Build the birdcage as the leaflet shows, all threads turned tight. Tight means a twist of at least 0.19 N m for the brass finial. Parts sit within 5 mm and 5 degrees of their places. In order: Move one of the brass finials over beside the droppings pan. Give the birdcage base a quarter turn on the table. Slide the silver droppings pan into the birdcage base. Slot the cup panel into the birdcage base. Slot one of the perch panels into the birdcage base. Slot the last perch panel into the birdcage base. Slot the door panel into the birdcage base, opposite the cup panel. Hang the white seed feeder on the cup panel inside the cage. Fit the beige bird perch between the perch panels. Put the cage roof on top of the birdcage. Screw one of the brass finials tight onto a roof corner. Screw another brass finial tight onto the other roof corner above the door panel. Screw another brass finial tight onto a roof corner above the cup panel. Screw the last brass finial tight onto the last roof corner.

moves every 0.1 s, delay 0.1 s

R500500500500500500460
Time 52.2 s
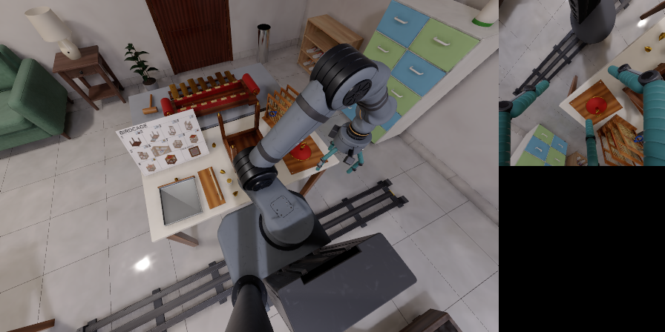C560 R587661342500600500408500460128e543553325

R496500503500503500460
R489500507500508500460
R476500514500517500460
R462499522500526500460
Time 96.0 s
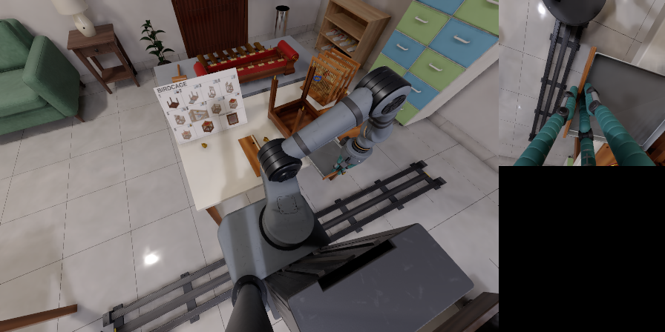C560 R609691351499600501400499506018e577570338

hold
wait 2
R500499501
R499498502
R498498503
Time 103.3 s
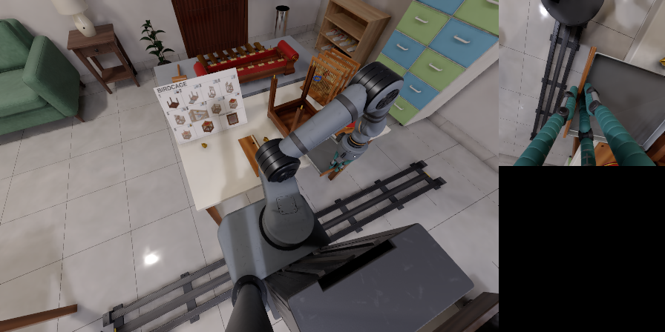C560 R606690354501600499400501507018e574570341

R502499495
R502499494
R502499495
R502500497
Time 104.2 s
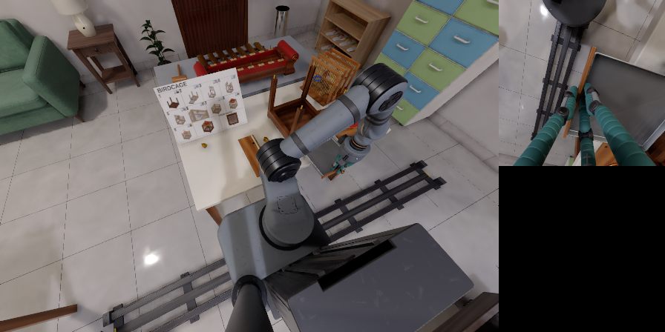C560 R608690351501600499400501507018e575569339

R499499501501501500500
R498499502
R498499503
R498499504
R497499504501501500500
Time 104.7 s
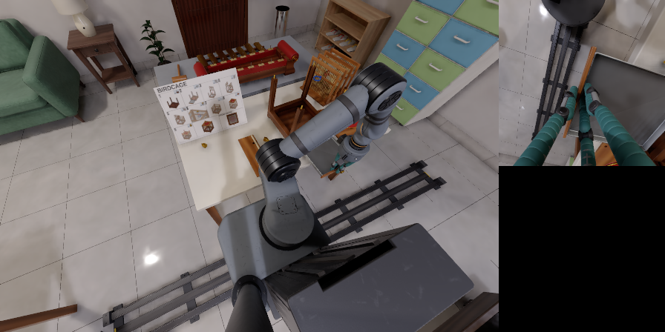C560 R607690352501600499400501508018e574569339

R497499504
R497499505
R498500505
R498500505
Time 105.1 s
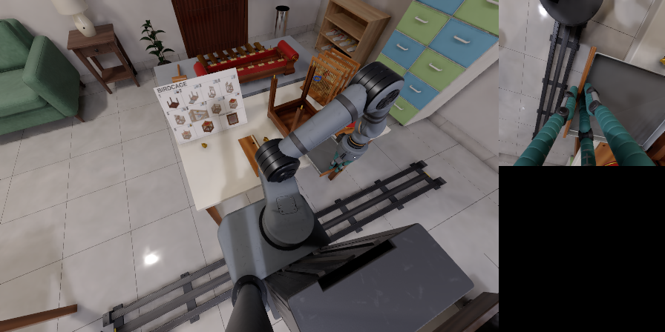C560 R606690354501600499400501509018e573569340

R497499505
R497499505
R498499503
R499499502
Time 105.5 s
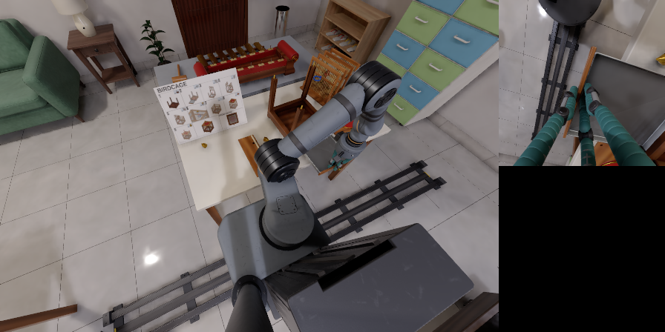C560 R605690356501600499400501509018e572569342

hold
hold
hold
R499500503
R497500507
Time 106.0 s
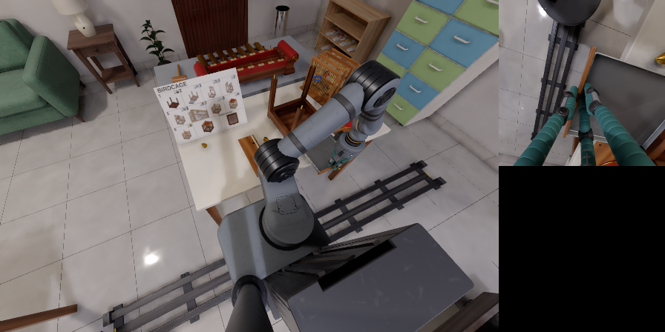C560 R605690357501600499400501508018e572569342

R494499513500500500500
R491499518
R488499524500500500500
R486499527
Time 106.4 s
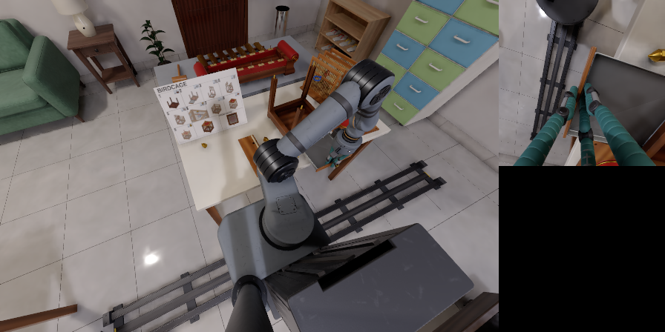C560 R602690362501600499400501509018e570570345

R486499530
R485500530
R485499531
R485499531
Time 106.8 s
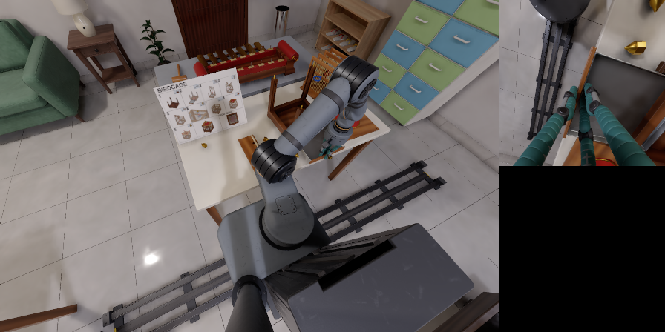C560 R596690374501600498400501509018e565572353

R485499531501499500500
R485500530
R485499530
R486499529
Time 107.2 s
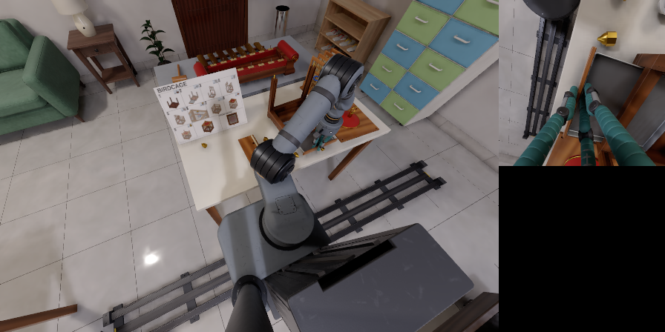C560 R590690387501600498400501508018e560575360

R488499526
R490499521
R493499514
R496500509500500500518
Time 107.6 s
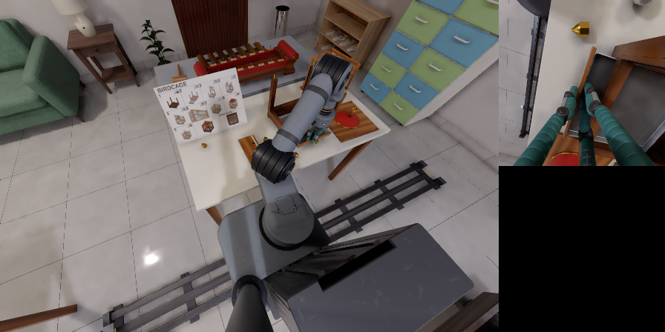C560 R585690398501600498400501508018e556578366

R498500504
hold
R500500500
hold
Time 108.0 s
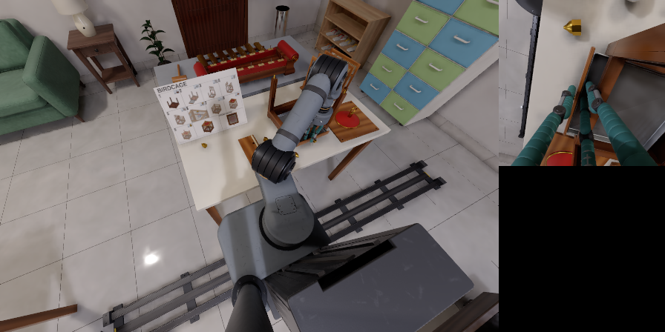C560 R584690401501600497400501508030e555579367

R500500500
hold
R500496500
R500491500
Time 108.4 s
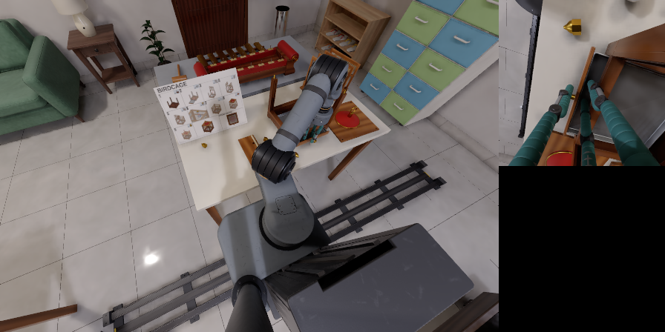C560 R584690401501600498400501508036e556579367

R502484499
R505482496
R515489488
R524501481
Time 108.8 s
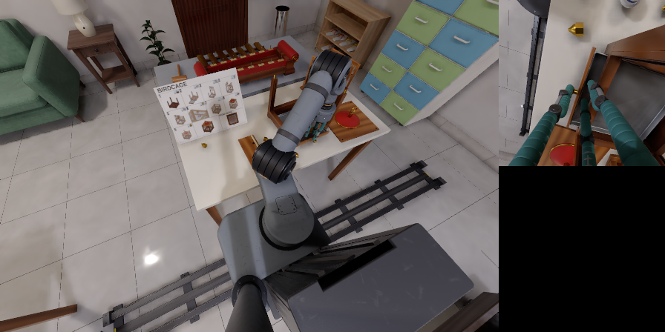C560 R585684400501600498400502508036e555575365

R522512483
R513519491
R503518502
R497512509
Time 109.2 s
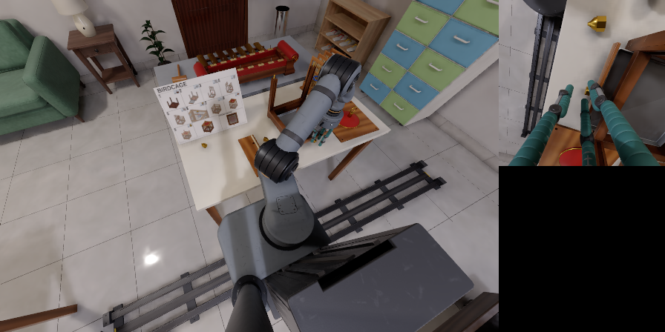C560 R593689394501600498400501508036e562576363

R493505512
R493501513
R493500513
R494500513
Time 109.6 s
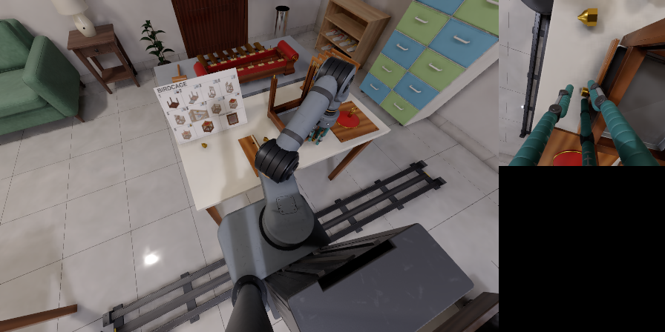C560 R590691399501600497400501508036e561580366

R496500509
R497500506
hold
hold
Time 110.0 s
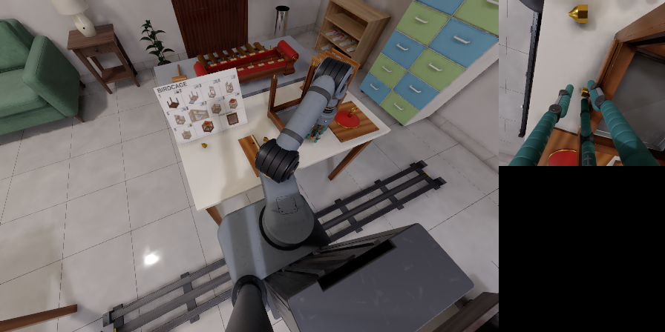C560 R589691402501600497400501508036e560581368

R500497501
R501493499501500500497
R503486494
R505481490
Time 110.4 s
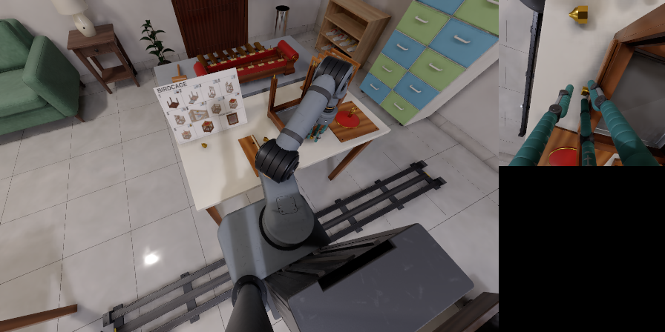C560 R589689402501600498400501508034e559580367

R505480491
R504482493
R502484496
R501487498
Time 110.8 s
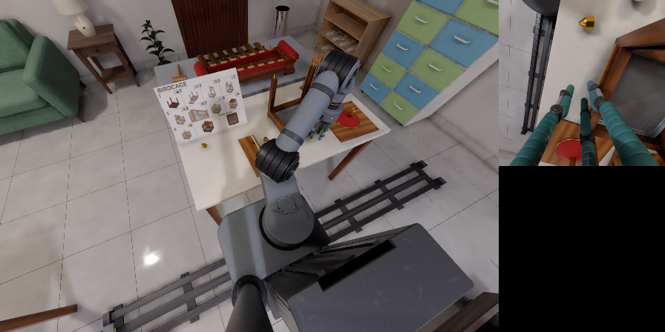C560 R591681398501600499400501508033e559574363

R500492499
R500495500
hold
hold
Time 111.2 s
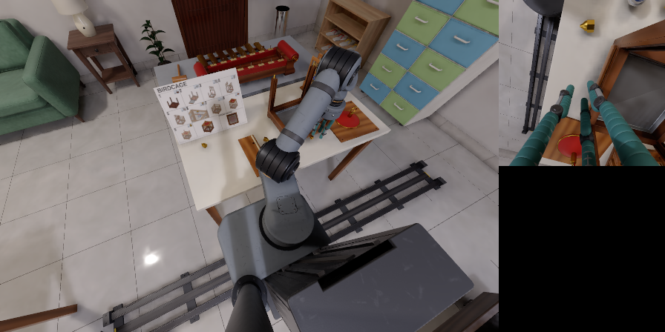C560 R591678398501600498400501508033e559571362

hold
R500499500
R500496500e499499500
R500491500e499494500
R500486500e500488501
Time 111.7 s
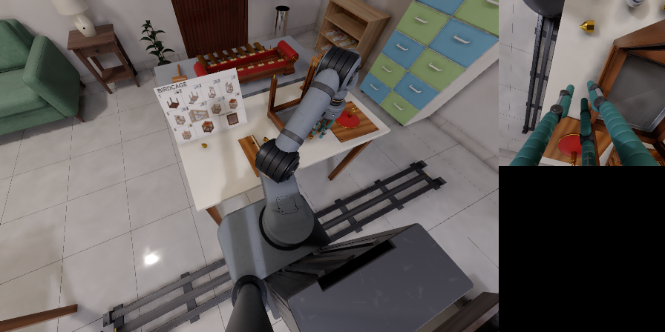C560 R591677398501600498400501508033e558571362

R500482500e500483501
R500479500e500480500
R500476500e499479499
R500478500e500480500
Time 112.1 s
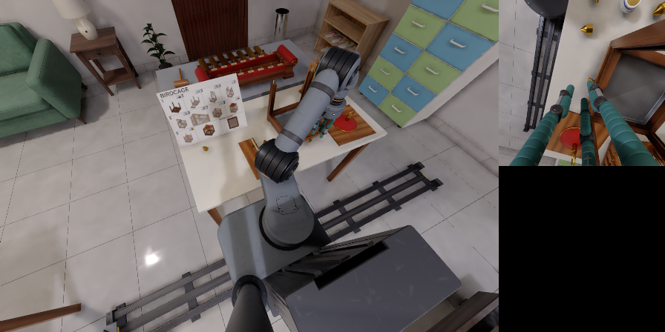C560 R591676398501600498400501508033e558572362

R500480501e500481501
R500480500e501480501
R500480500e501480501
R500480500e501480500
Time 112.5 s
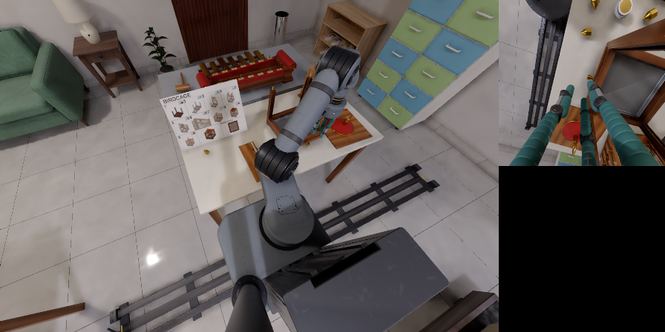C560 R591676398501600498400501508033e558572362

R500482500e500483500
R500483500e500484500
R500484500e500484501
R500481500e500481501
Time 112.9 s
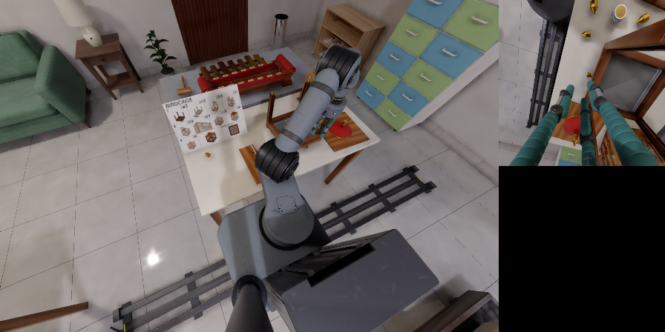C560 R591675398501600498400501508033e558571362

R500479500e501479501
R500479500e501479500
R500482500e501482501
R500481500e500482501
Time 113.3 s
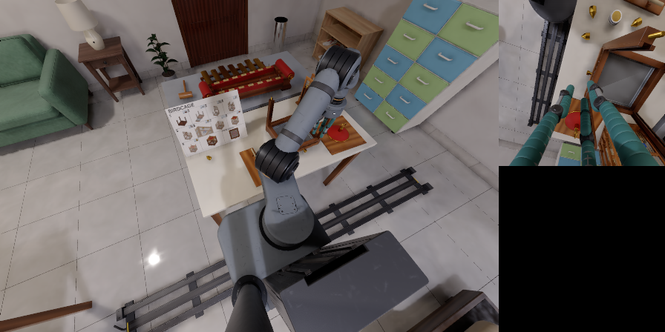C560 R591675398501600498400501508033e558571362

R500480500e500480500
R500481500e500481500
R500482500e501482501
R500481500e500481501
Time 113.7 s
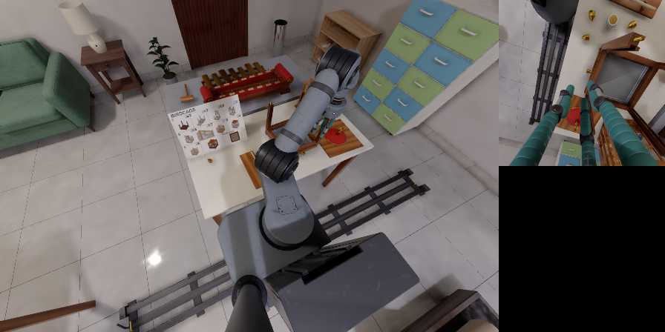C560 R591676398501600498400501508033e558572362

R500478500e500479500
R500479500e500480500
R500481500e501481501
R500481500e501481501
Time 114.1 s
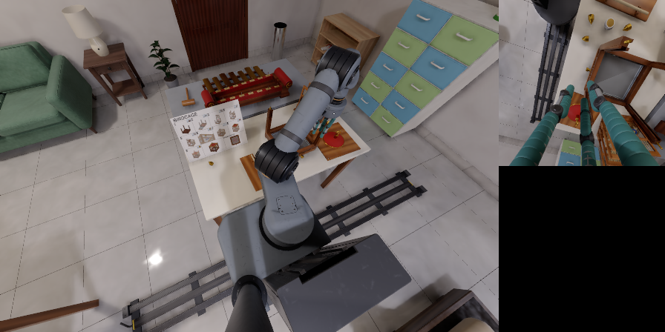C560 R591676398501600498400501508033e558572362

R500481500e500481500
R500482500e500482501
R500485500e501483502
R500489500e501486502
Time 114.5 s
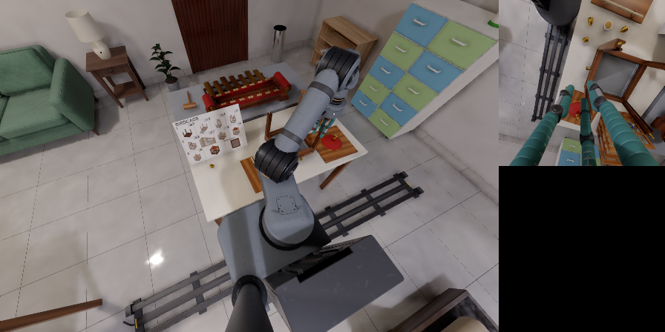C560 R591676398501600498400501508033e558572362

R500494499e501494501
Re501498500
R500499500
hold
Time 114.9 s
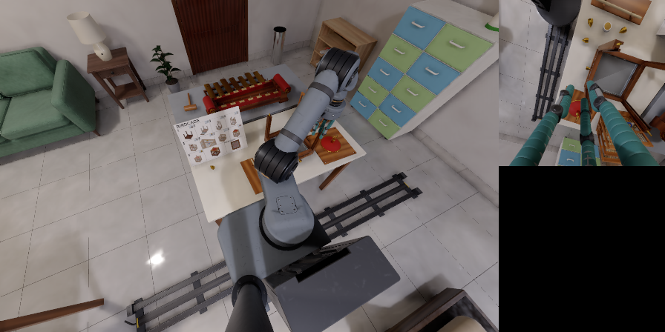C560 R591678398501600498400501508033e558572362

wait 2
B500497500
B500491500
B500483500
B500475500
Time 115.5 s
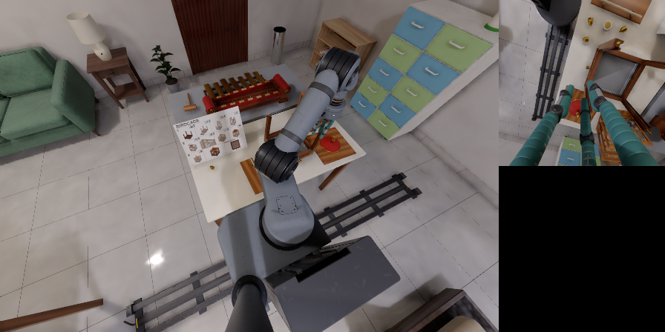C560 R591677398501600498400502508033e559572363

B500468500
B500461500
B500456500
B500450500
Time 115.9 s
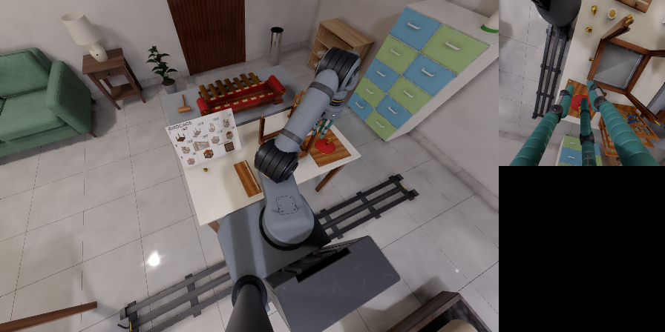C560 R591677398501600498400502508033e558572362

B500445499
B500440499
B500437500
B500433500
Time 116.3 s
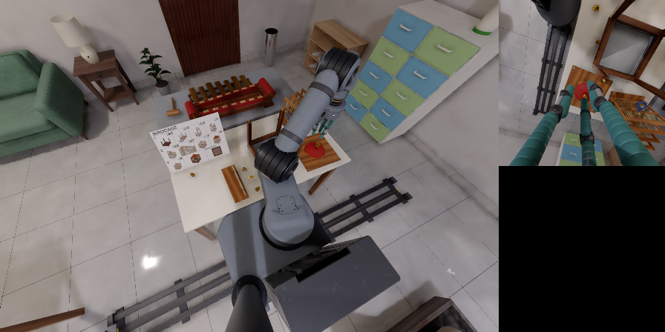C560 R591677398501600498400501508033e558572362

B500431500
B500429500
B500428500
B500428499
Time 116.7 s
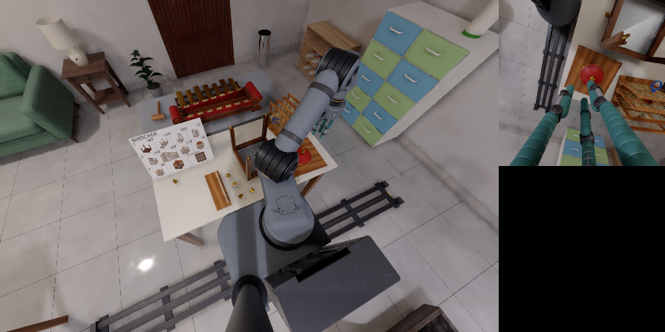C560 R591677398501600498400501508033e558572362

B500429499
B501430500
B501432500
B500435500
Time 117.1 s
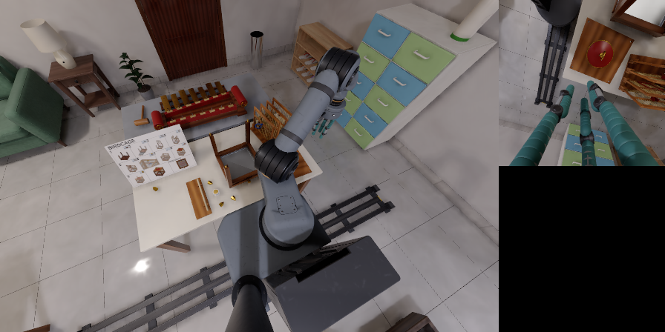C560 R591677398501600498400501508033e558572362

B500438500
B500443500
B500448500
B500453500
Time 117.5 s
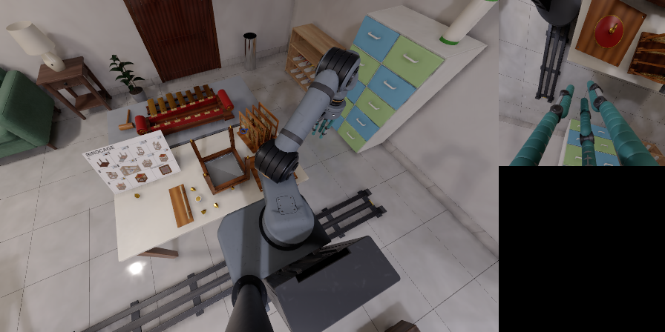C560 R591677398501600498400501508033e558572362

B500459500
B500466499
B500473499
B500479500
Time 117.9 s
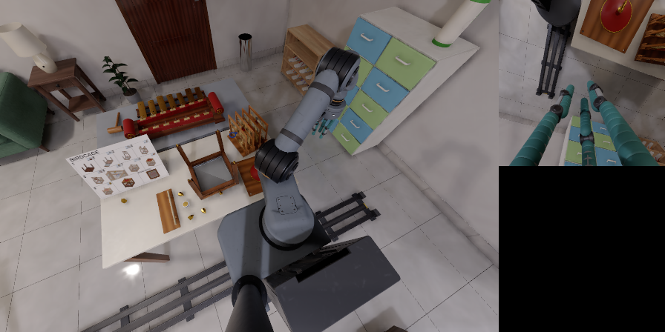C560 R591678398501600498400501508033e558572362

B500487500
B500494500
hold
hold
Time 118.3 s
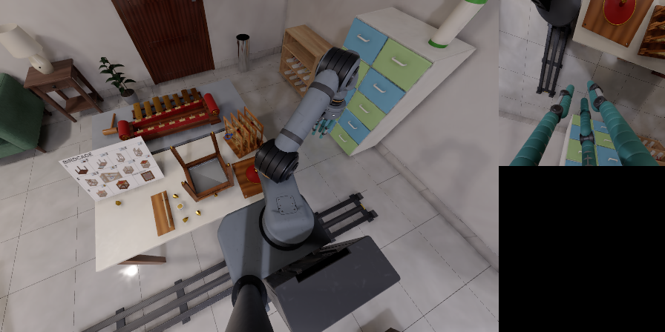C560 R591678398501600498400501508033e558572362

hold
hold
hold
hold
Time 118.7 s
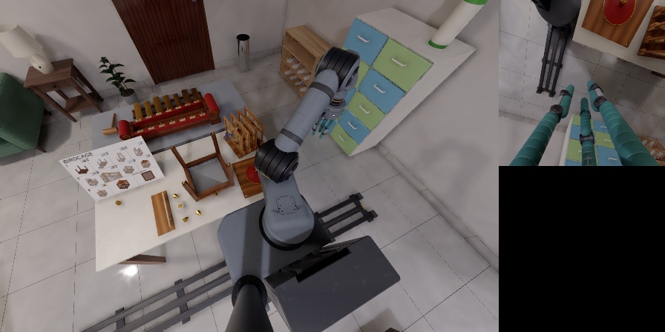C560 R591677398501600498400501508033e558572362

hold
R492502503500501500500
R482504506501502501500
R466507512501503502500
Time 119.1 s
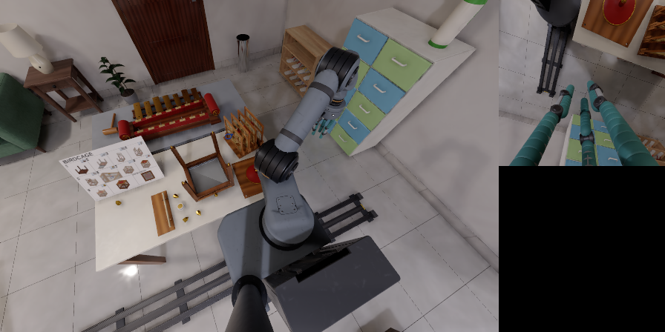C560 R590678399501600498400501509033e557572363

R453509517502504502500
R444511520502504503500
R442511520503505503500
R442512520503505503500
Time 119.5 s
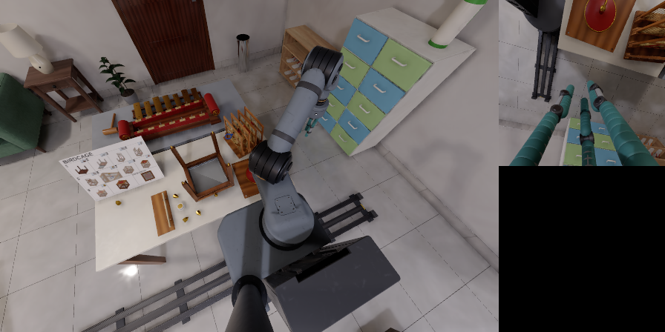C560 R572681405498600501401497514033e547572366

R442512520503505503500
R442512520503505503500
R442511521503506503500
R442511521503505503500
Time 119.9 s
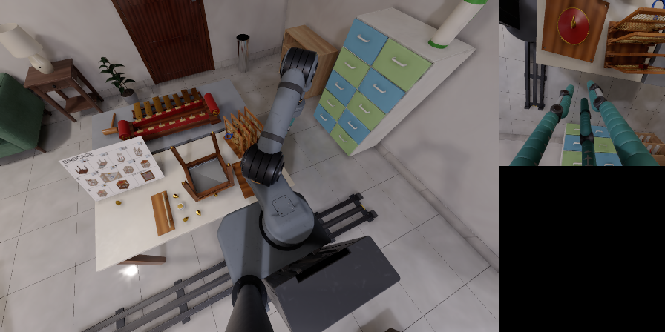C560 R546687414494600505403493522033e533575370

R441511521503505503500
R442512521503505503500
R442512521504505503500
R442512520504505503500
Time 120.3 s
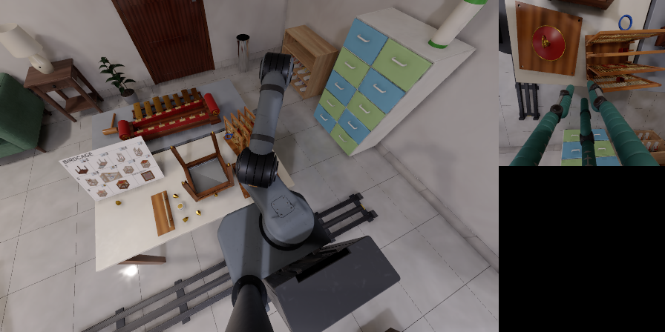C560 R521692424491599510405488529033e518580374

R442511520504505503500
R442511521504505503500
R443512521504505503500
R445512521504505503500
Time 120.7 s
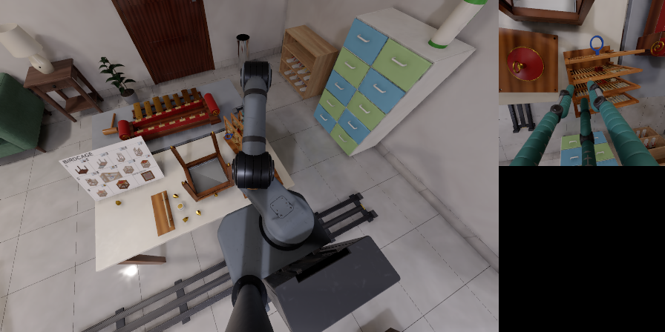C560 R496697433488598515408483536033e503587376

R449510519504505502500
R462507514503503502500
R476504509502502502500
R491502505
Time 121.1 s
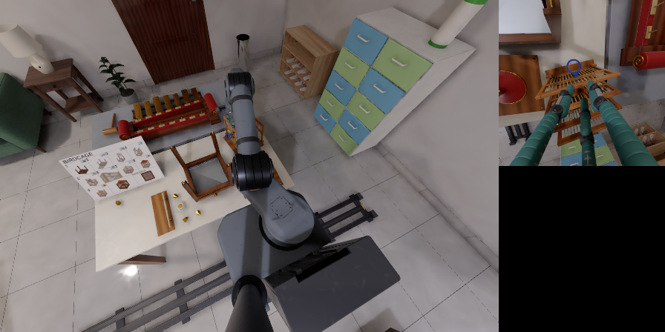C560 R475701440486597520411479541033e491597377

hold
hold
hold
R501502500
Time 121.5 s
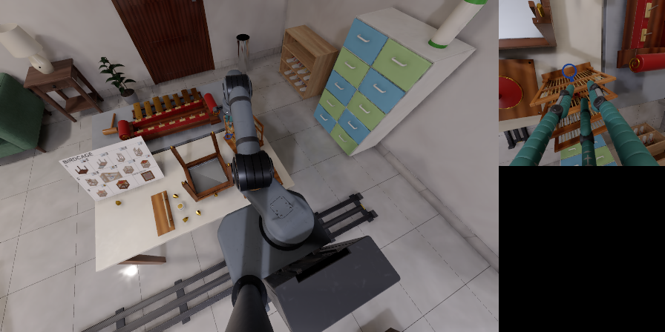C560 R472702442485597521412477542033e490598378

R502504500
R504509499501500500500
R505513498
R504516499
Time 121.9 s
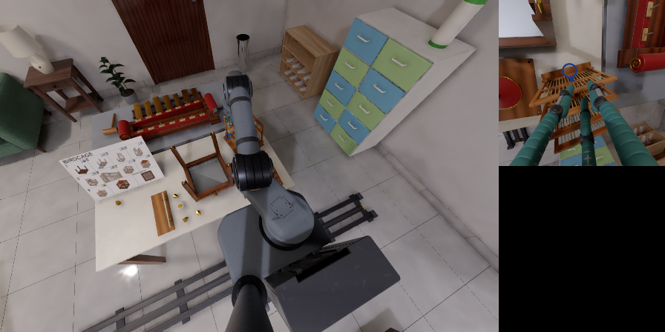C560 R473704442485596522412477542033e490599378

R503517501500500499500
R501518502
R499517503
R498512503
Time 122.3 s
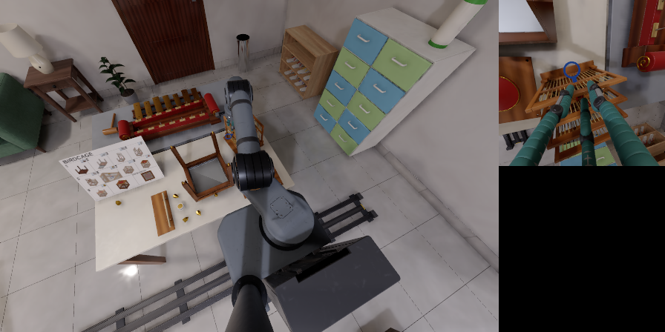C560 R474711442486597522412478542033e491605379

R499507502
R499503501
hold
hold
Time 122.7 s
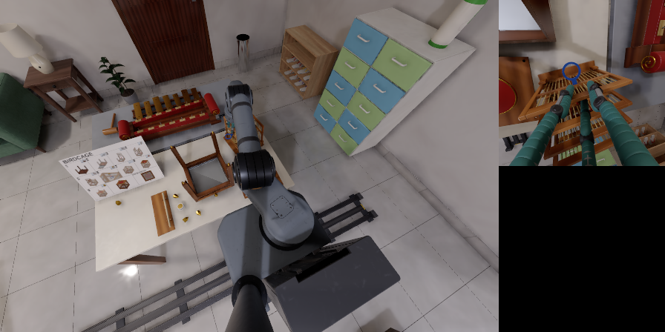C560 R474715442486597522412478542033e491609380

R500500500501500500467
hold
hold
hold
